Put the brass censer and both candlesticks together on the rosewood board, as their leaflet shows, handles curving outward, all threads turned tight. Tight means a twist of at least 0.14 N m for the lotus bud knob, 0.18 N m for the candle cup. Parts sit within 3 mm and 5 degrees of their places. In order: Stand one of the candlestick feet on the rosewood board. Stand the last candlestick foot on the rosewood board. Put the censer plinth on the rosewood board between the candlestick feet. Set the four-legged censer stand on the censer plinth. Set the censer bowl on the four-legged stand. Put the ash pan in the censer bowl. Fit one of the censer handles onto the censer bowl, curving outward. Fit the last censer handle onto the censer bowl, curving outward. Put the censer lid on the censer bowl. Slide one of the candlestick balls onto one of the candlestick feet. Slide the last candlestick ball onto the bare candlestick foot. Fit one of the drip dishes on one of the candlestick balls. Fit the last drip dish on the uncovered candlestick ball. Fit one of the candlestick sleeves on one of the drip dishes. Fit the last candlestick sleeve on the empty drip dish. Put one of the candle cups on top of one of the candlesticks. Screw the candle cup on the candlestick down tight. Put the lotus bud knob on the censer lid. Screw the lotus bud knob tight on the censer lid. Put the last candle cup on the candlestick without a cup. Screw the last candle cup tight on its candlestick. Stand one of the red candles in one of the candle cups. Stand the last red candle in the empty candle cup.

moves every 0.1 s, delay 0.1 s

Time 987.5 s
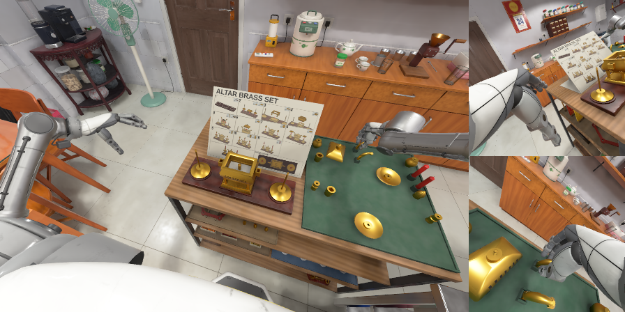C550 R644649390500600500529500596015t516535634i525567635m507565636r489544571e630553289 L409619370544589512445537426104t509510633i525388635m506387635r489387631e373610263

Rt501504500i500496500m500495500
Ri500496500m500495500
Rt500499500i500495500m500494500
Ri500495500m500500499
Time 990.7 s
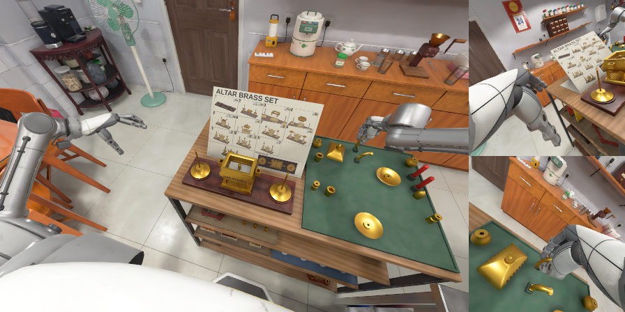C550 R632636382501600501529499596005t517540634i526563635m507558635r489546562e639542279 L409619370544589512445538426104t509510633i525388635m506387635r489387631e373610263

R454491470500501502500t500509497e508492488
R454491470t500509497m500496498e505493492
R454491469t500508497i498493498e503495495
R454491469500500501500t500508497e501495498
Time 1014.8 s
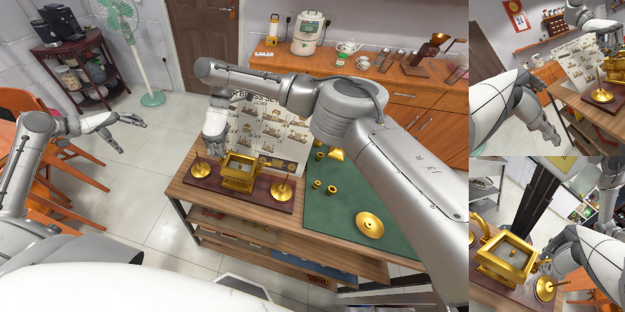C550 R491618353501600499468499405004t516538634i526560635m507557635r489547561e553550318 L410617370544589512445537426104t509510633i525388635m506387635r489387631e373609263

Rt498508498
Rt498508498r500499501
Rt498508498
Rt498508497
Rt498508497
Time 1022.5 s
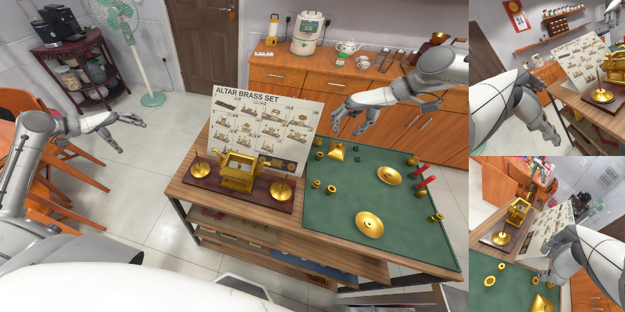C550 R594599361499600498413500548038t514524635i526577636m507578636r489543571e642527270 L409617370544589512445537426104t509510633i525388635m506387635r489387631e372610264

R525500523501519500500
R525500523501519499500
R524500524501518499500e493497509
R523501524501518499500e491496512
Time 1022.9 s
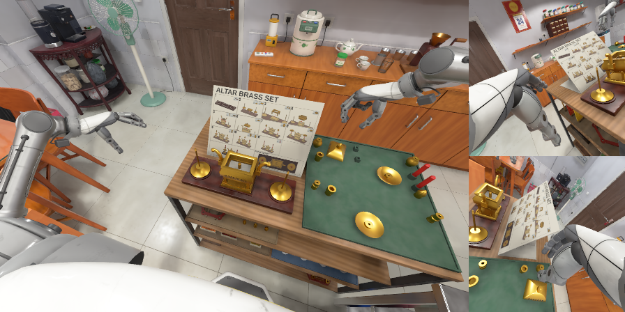C550 R604599371499600499429500570038t514524635i526577636m507578636r489543571e641527272 L409617370544589512445537426104t509510633i525388635m506387635r489387631e372610264

R523506523501519499500e491499514
R523512522501518499500e491504515
R520521519501515499500e491509515
R516528515501512499500e491513516
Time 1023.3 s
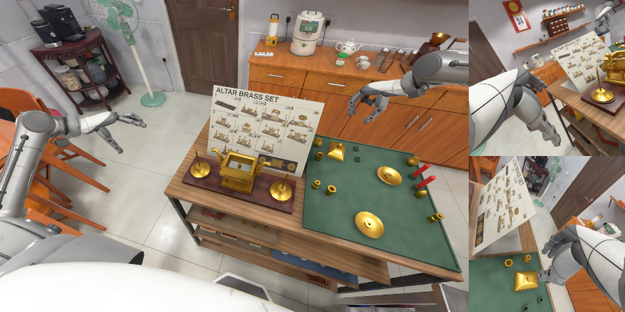C550 R614602381499600499450500587038t514524635i526577636m507578636r489543571e638526277 L410617370544589512445538426104t509510633i525388635m506387635r489387631e373610264

R509534509501508499500
R505537504501504499500
R502538501
R500538499
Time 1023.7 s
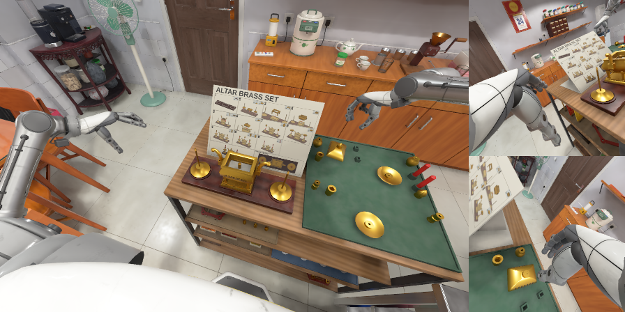C550 R619615386500600499462501592038t514524635i526577636m507578636r489543571e635533282 L409617370544589512445537426104t509510633i525388635m506387635r489387631e372610263

R499537498e494521510
R499535498
R500528498500501500500
R500520498
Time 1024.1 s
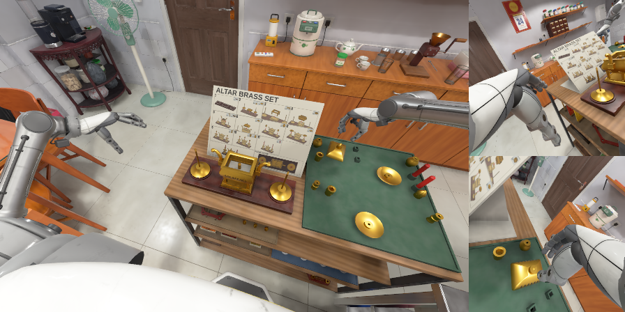C550 R619634386500600499462501593038t514524635i526577636m507578636r489543571e633544286 L409618370544589512445537426104t509510633i525388635m506387635r489387631e373610263

R500510499501500500500
R500505498
hold
hold
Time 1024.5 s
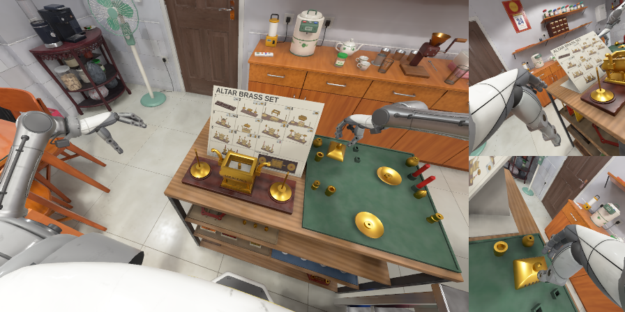C550 R619638386499600499462500593038t514524635i526577636m507578636r489543571e633546286 L409618370544589512445537426104t509510633i525388635m506387635r489387631e372610263

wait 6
R500500499
hold
hold
hold
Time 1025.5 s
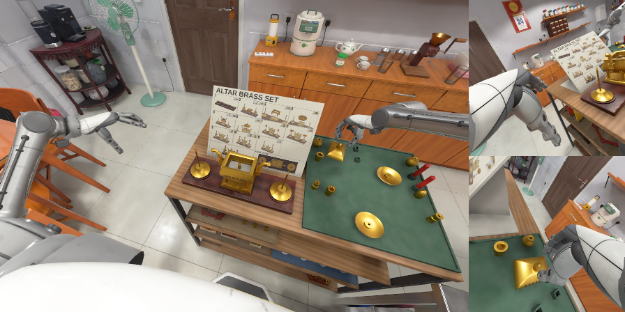C550 R619638386500600500462500593038t514524635i526577636m507578636r489543571e633547286 L409618370544589512445537426104t509510633i525388635m506387635r489387631e373610263

R501506499
R501514500
R501516500
R501514499
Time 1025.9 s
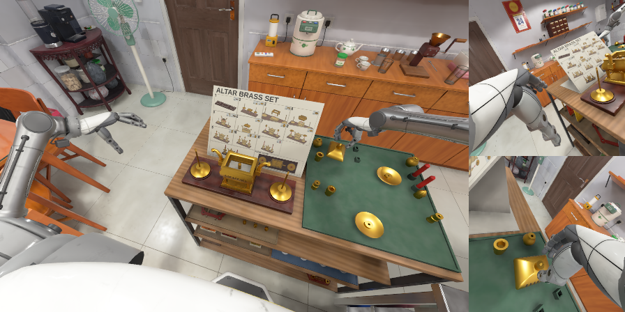C550 R619642387500600499462500593038t514524635i526577636m507578636r489543571e632549287 L409618370544589512445538426104t509510633i525388635m506387635r489387631e373610263

R501511498
R499509497
R500504498
R500502499
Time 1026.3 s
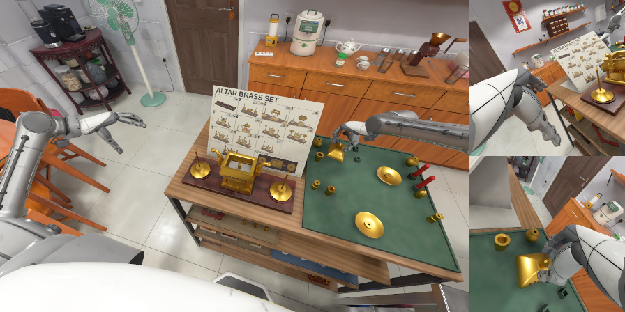C550 R619647387499600499462500593038t514524635i526577636m507578636r489543571e631553287 L409618370544589512445538426104t509510633i525388635m506387635r489387631e372610263

hold
hold
hold
Rt501505500i500496500m500497500
Rt501508500i500493500m500494500
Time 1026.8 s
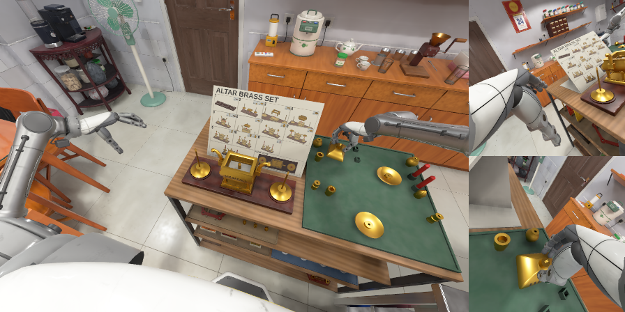C550 R619648387500600500462500593038t514524635i526577636m507578636r489543571e631554287 L409618370544589512445537426104t509510633i525388635m506387635r489387631e373610263

Rm500494500
Rt501506500i500493500m500494500
Rt501505500i500493500m500494500
Rt501505500i500493500m500494500
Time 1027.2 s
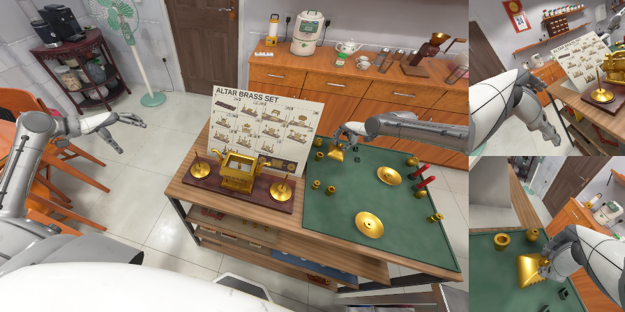C550 R619647387500600500462500593022t515532635i526569636m507571636r489543571e631554287 L409618370544589512445538426104t509510633i525388635m506387635r489387631e373610263

Rt500500499i499493499m500494499
Ri499497499m500494499
Rt500503499i499497499m500499499
Rt501513497i499494498m499497498r500500499
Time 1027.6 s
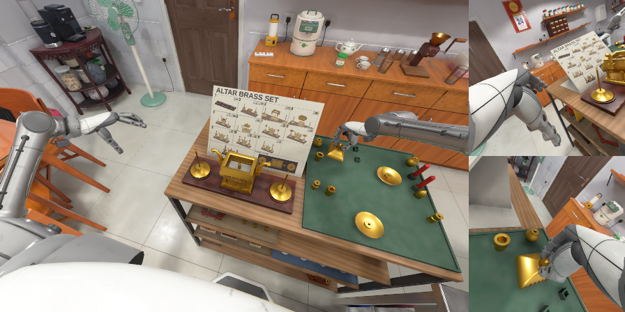C550 R619647387500600500462500593017t515531634i526564636m507564636r489543571e631554287 L409618370544589512445537426104t509510633i525388635m506387635r489387631e373610263

Rt502521494i499491497m499494497r500500497
R501499498t502519494
Rt502518495i498490497r500500497
Rt501517495m500493498r500500497
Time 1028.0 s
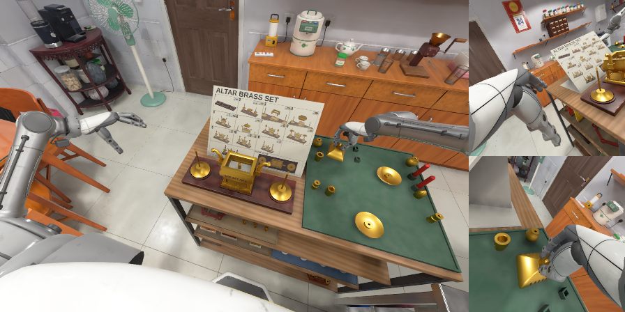C550 R619648387500600500462500593013t516535634i527564636m506564635r489543568e631554288 L409618370544589512445538426104t509510633i525388635m506387635r489387631e373610263

Rt501518495i497489497r500500497
R500498499t501518494m500493497r500500497
R500496499t501518494i498489496r500501497
R500492498t501519494r500501497
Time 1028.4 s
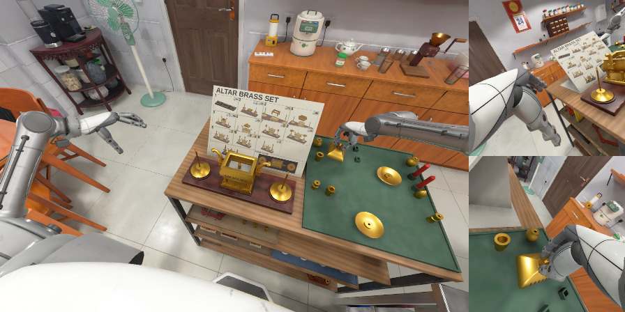C550 R619647387500600500462500593013t516534634i526564636m507564635r489543564e631554287 L409618370544589512445537426104t509510633i525388635m506387635r489387631e373610263

R500487498t501520493i498488495e500490500
R500482498t502523492i497488495m500491496r500501498e500487501
R499479498t502524492i497487495
R500481498t502524492r500501499
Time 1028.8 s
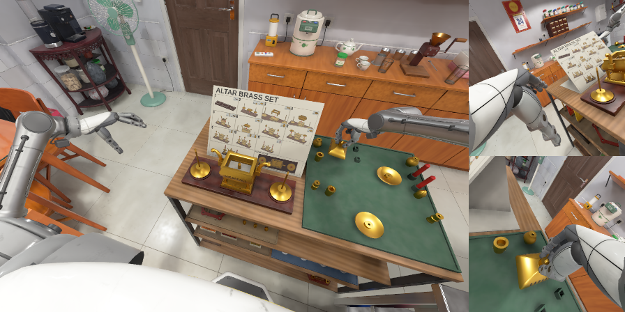C550 R619642387500600500462500593013t516535634i527563636m507564635r489545561e632550287 L409618370544589512445537426104t509510633i525388635m506387635r489387631e372610263

R500486498t502524492r499502499
R500492499t502523491
R500495499t502523491i496487495
Rt502523491
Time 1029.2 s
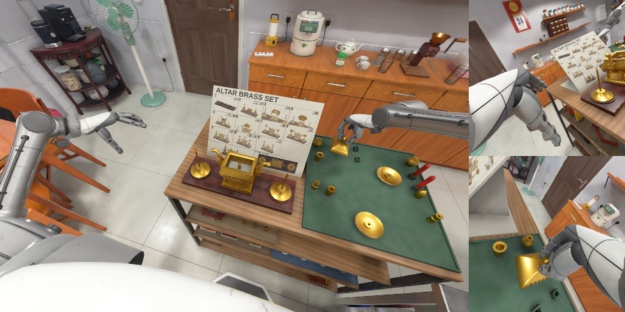C550 R619638387500600500462500593012t516535634i527563636m507564635r489547560e633546286 L409618370544589512445537426104t509510633i525388635m506387635r489387631e372610263

Rt502523492
Rt502523492
Rt502523492
Rt502523492
Rt502523492
R500496498t502523492
R500486498t501523492
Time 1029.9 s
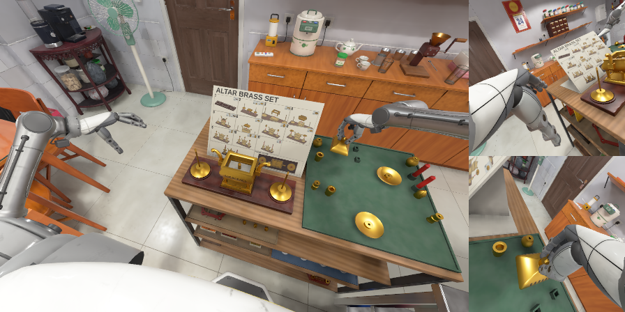C550 R619638387500600500462500593013t516535634i526564636m507564635r488547560e633546286 L409618370544589512445537426104t509510633i525388635m506387635r489387631e372610263

R500474498t501523492
R500459498t501523492
R500448498t501523492e503471493
R499443497500501500500t501523492e501465493
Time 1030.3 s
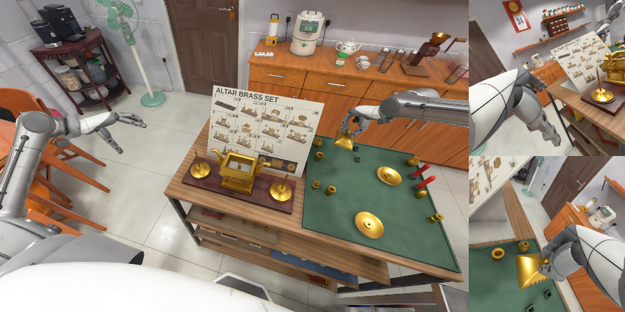C550 R619625387500600500462500593013t516535634i526564636m507564635r488547560e634540284 L409618370544589512445537426104t509510633i525388635m506387635r489387631e372610263

R496443494500502500500t501523492
R489447485500505500500t501523492
R483455474500510500500t501523492
R476471463500514500500t501523492e505461474
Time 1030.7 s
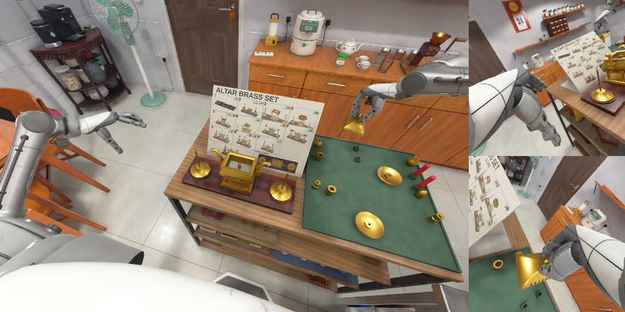C550 R615601381500600500470500595013t516535634i526564636m507564635r488547560e636518275 L409617370544589512445537426104t509510633i525388635m506387635r489387631e372610263

R470486456499516501500t501523492e512483472
R467496453499518502500t501523492e516500473
R467499454500519501500t501523492e514506479
R465500456500519501500t501523492e510507486
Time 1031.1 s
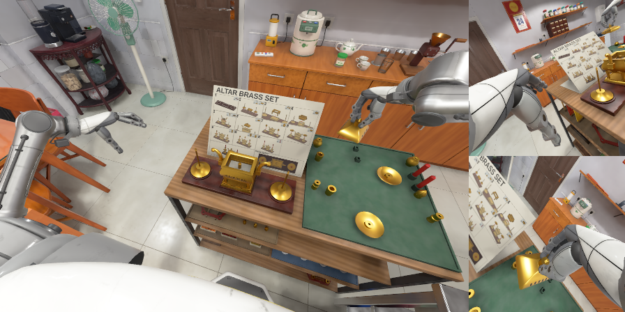C550 R603597365500600500492500600013t516535634i526564636m507564635r488547560e641514266 L410617370544589512445538426104t509510633i525388635m506387635r489387631e372610264

R462499458500519501500t501523492e504506496
R458499462500519501500t501523492e497504508
R455500467500519501500t501523492e490501521
R451500474499519501500t501523492e480499535
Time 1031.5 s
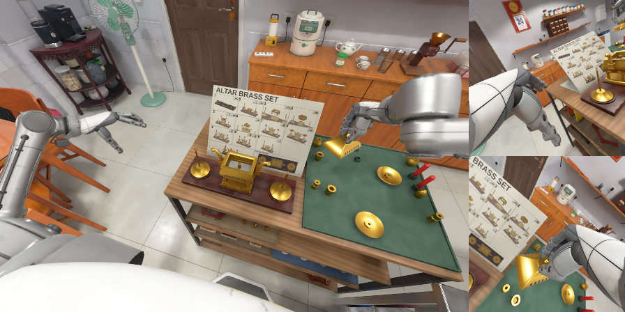C550 R587597349499600502520498598013t516535634i526564636m507564635r488547560e643516263 L409617370544589512445537426104t509510633i525388635m506387635r489387631e372610264

R449500480499518501500t501523492e470497545
R445500487499518500500t501523492e460496554
R444500492499518500500t501523492e450495557
R442500498499517500500t501523492e442496556
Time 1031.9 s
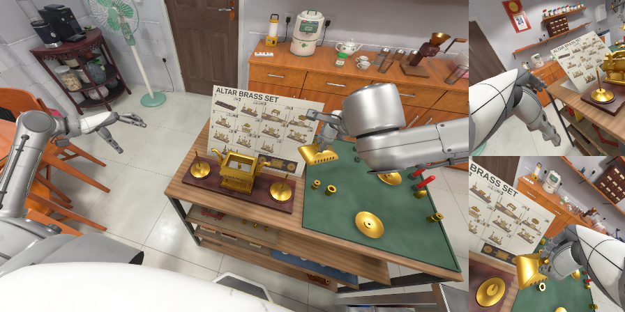C550 R564597342498600503546498589013t516535634i526564636m507564635r488547560e633515280 L409617370544589512444537426104t509510633i525388635m506387635r489387631e372610264

R443500503499516499500t501523492e438497551
R443499505500515499500t500523492e435499545
R443499506500515500500t500523492e435500538
R443498506500515501500t500523492e432495530
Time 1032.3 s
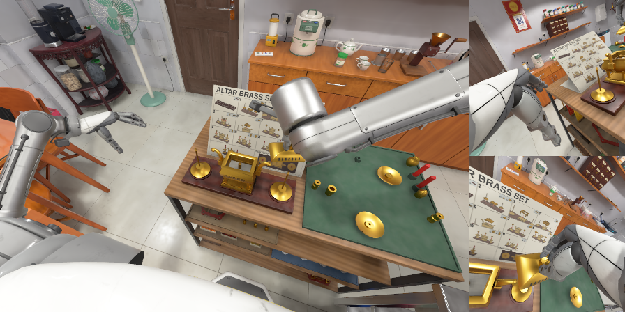C550 R541597343499600503565498576013t516535634i526564636m507564635r488547560e608514301 L410617370544589512445537426104t509510633i525388635m506387635r489387631e373610263

R444498505500515500500t500523492e430495524
R446502505500514500500t500523492e433505520
R449508505500513500500t500523492e440513516
R463518504501510501500t500523492e453519512
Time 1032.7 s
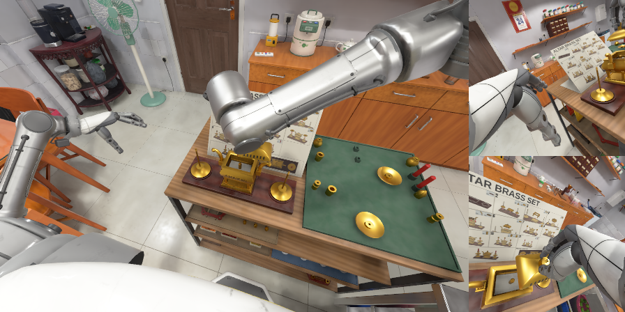C550 R517599347500600503580499560013t516535634i526564636m507564635r488547560e580513312 L410617370544589512445537426104t509510633i525388635m506387635r489387631e373610263

R477525502501506501500t500523492
R490525500t500523492
R498520499t500523492
R501512498t500523492
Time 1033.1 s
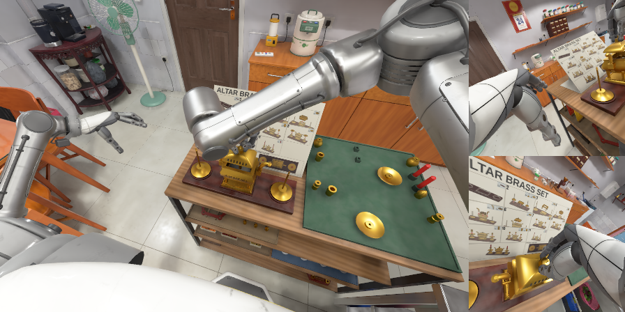C550 R508610348500600503585499553013t516535634i526564636m507564635r488547560e565523316 L410617370544589512445537426104t509510633i525388635m506387635r489387631e373610263

R500505498t500523492
Rt500523492
R501499499500501500500t500523492
Rt500523492
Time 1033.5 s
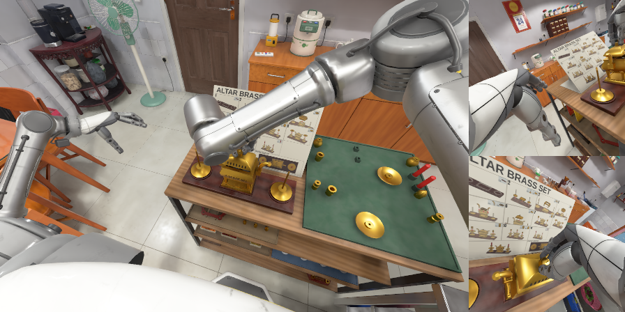C550 R508612348499600503585499553013t516535634i526564636m507564635r488547560e565524316 L410617370544589512445538426104t509510633i525388635m506387635r489387631e373610263

R501498498t500523492
Rt500523492
Rt500523492
Rt500523492
Rt500523492
Rt500523492
R501499498500499500500t500523492
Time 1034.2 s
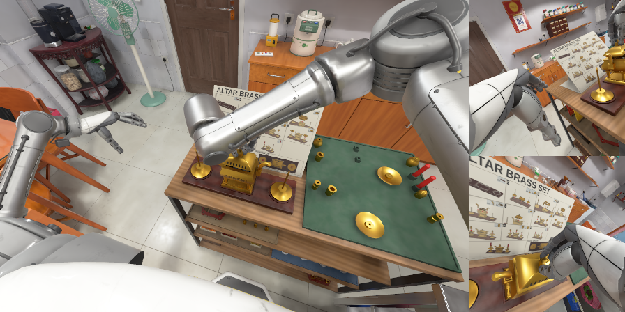C550 R508612348500600503585499552013t516535634i526564636m507564635r488547560e565524316 L410617370544589512445537426104t509510633i525388635m506387635r489387631e373610263

R502500497t499523492
R502501496500498500500t499523492
Rt499523492
R501499498t499523492
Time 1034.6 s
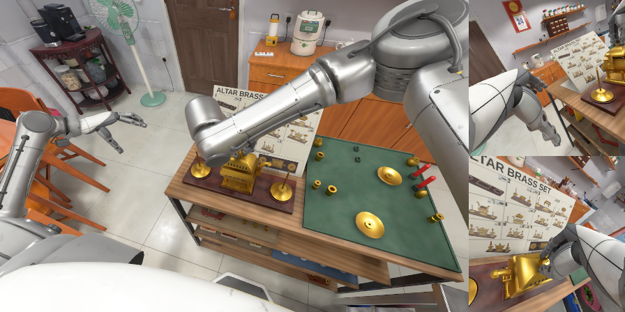C550 R508613347500600503584499554013t516535634i526564636m507564635r488547560e565525317 L410617370544589512445537426104t509510633i525388635m506387635r489387631e373610263

R501498498500500499500t499523492
Rt499523492
R501498499500500500500t499523492
Rt499523492
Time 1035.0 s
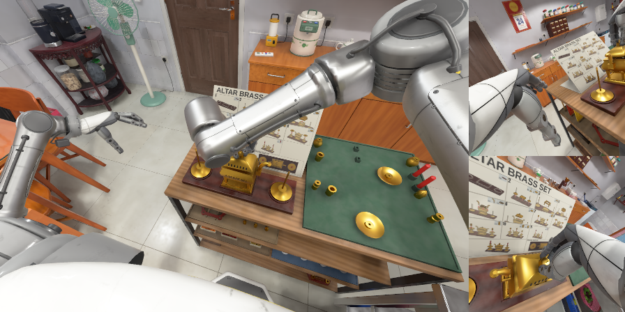C550 R508613347501600503584498554013t516535634i526564636m507564635r488547560e565525317 L410617370544589512445537426104t509510633i525388635m506387635r489387631e373610263

Rt499523492
Rt499523492
R500500498t499523492
R500502498t499523492
R501503498500501501500t499523492
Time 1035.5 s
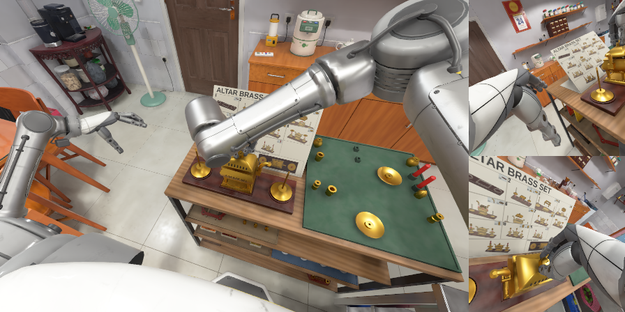C550 R508613347500600503584498554013t516535634i526564636m507564635r488547560e565525317 L410617370544589512445537426104t509510633i525388635m506387635r489387631e373610263

R501503498t499523492
R501502499t499523492
R501502499t499523492
Rt499523492
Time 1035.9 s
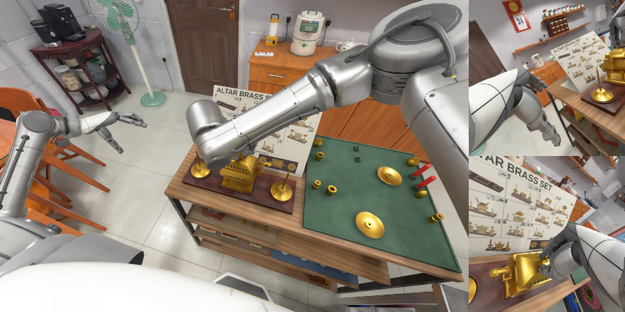C550 R508615347499600503584499554013t516535634i526564636m507564635r488547560e565526317 L410617370544589512445537426104t509510633i525388635m506387635r489387631e373610263

Rt499523492
Rt499523492
Rt499523492
Rt499523492
Rt499523492
R501500498t499519494i498490497m499493497
Rt499507498i499496499m500497499
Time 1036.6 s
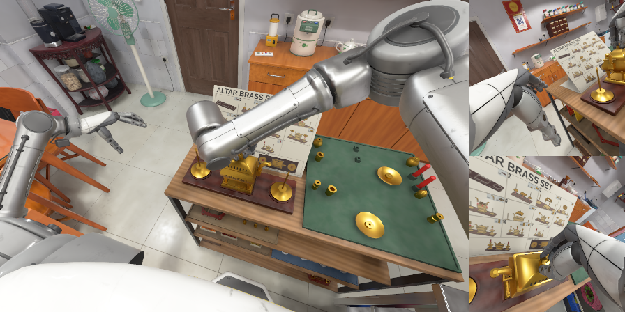C550 R508615347499600503584499554013t516535634i526564636m507564635r488547560e565527317 L410617370544589512445537426104t509510633i525388635m506387635r489387631e373610263

Rt500499500i500500499m501500500
Ri500500499m500501500
R500499498t500499500i500501500m500501500
Rm500501500
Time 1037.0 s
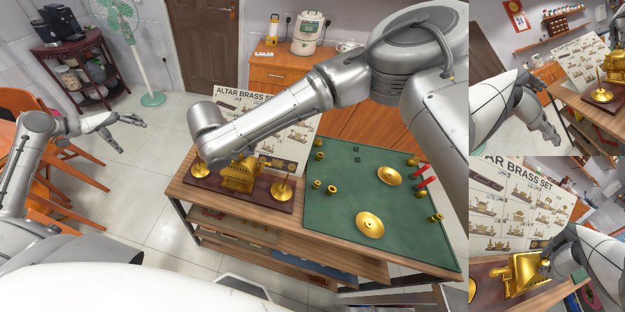C550 R508616347499600503584499554016t516533634i526565636m507565635r488547560e565527317 L410617370544589512445537426104t509510633i525388635m506387635r489387631e373610263

Rt500498500i499502500m500503500
Rt499495499i499507499m500507499r500499503
Rt499494500i499510499m500509499r500499505
Rt499496500i500507500m500505500r500499506
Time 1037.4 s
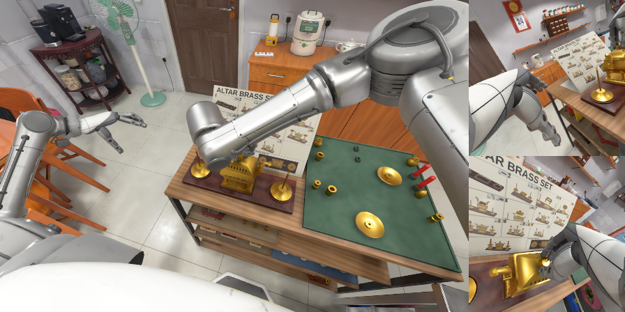C550 R508616347499600503584499554022t515531634i526569636m507569635r488547561e565527317 L410617370544589512445538426104t509510633i525388635m506387635r489387631e373610263

R501498499t500499500i500502500r501499506
R501494499r501499505
R501488499i500498500r501498504
R501481498
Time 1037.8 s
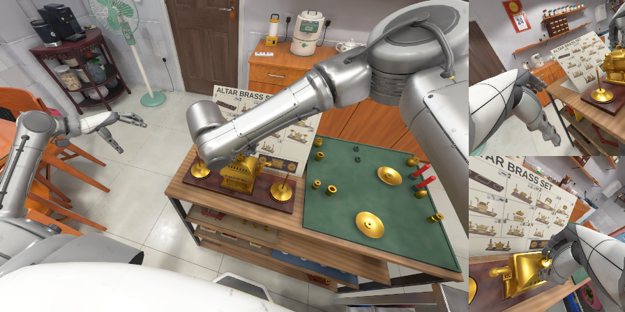C550 R508615347499600502584499554030t515528634i526575635m507574635r489545568e565526317 L410617370544589512445537426104t509510633i525388635m506387635r489387631e373610263

R501477498r500499502
R501479498
R501485499e499488497
R501491499e497492498
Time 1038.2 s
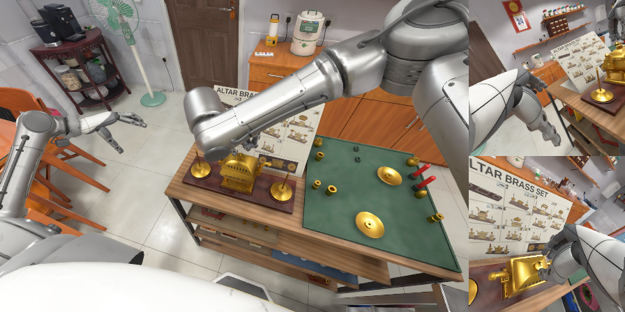C550 R508607347499600503584499554030t515528634i526574635m507574635r490544571e567521316 L410617370544589512445538426104t509510633i525388635m506387635r489387631e373610264

R500495499e498496499
Re499500500
hold
R501499498
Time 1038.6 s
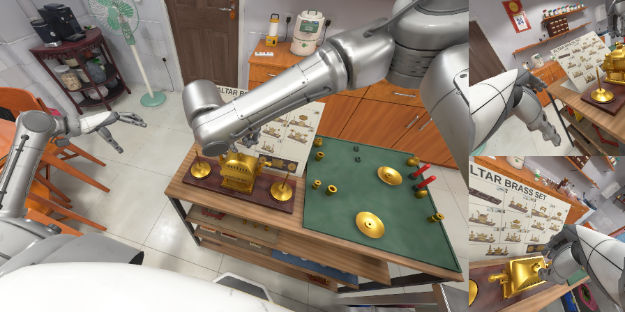C550 R508604347499600503584499554030t515528634i526574635m507574635r490544572e566518315 L410617370544589512445537426104t509510633i525388635m506387635r489387631e373610264

hold
hold
R501488499t500498500i500502500m500502500
R501476499t499494500i500506500m500505500
R504463500500498500500t499491500i500509500m500508500
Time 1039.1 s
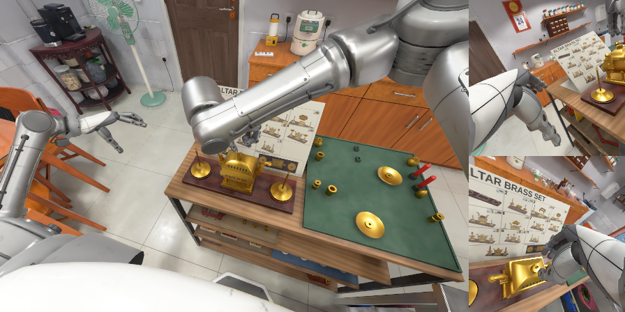C550 R508601347499600503584499554032t515527634i526575635m507575635r490544572e567517315 L410617370544589512445537426104t509510633i525388635m506387635r489387631e373610263

R509455502500497500500t498490500i500510500m500510500
R521456508500493500500
R533464515500488499500
R542478521500485499500
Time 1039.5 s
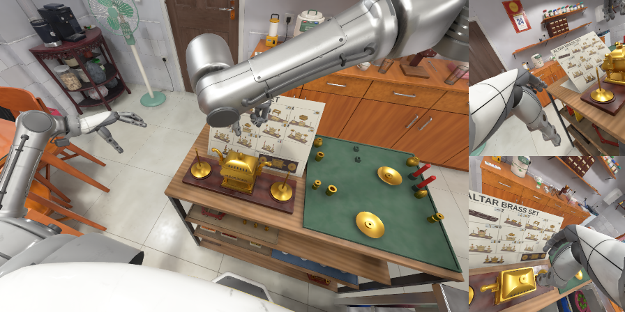C550 R514584350499600503580499560053t513517634i526585635m507586635r490544572e574507311 L410617370544589512445538426104t509510633i525388635m506387635r489387631e373610264

R547490524500483500500
R549497524500482500500e551504485
R549500524500482500500e549506483
R549500524501482500500e547509481
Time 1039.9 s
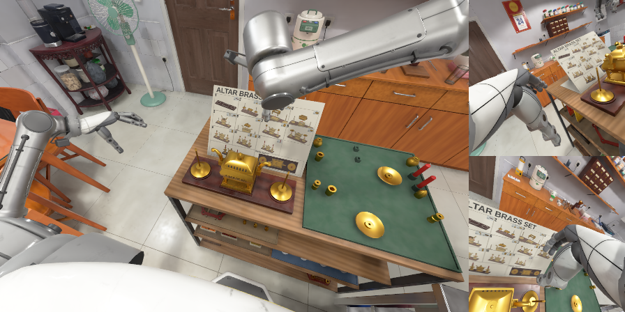C550 R533580360500600502562499578054t513516634i526586635m507586635r490544572e595506304 L410617370544589512445538426104t509510633i525388635m506387635r489387631e373610263

R549500524501482500500
R549500524501482500500
R550500525501482500500
R550500524501482500500
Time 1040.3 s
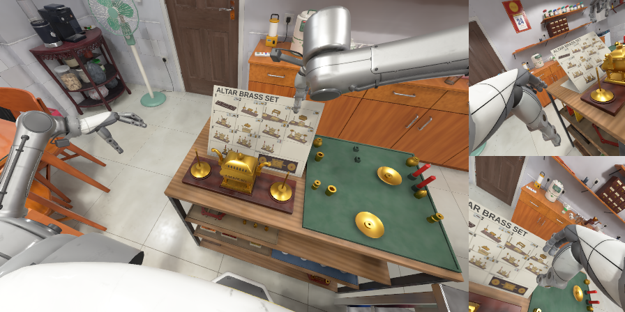C550 R554580371500600501539499592054t513516634i526586635m507586635r490544572e614510295 L410617370544589512445538426104t509510633i525388635m506387635r489387631e373610263

R549499524501482500500e528510480
R549499525501481500500e522508483
R548500525501482500500
R549501525501482501500
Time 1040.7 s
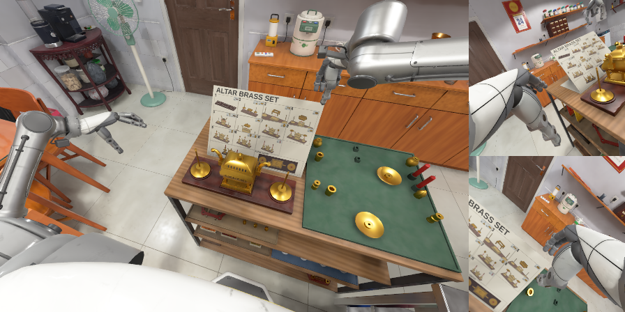C550 R577580384500600501509498600054t513516634i526586635m507586635r490544572e628515285 L410617370544589512445538426104t509510633i525388635m506387635r489387631e373610264

R548503524501482501500
R544510522501484500500
R538518519501487500500
R527526513501490500500
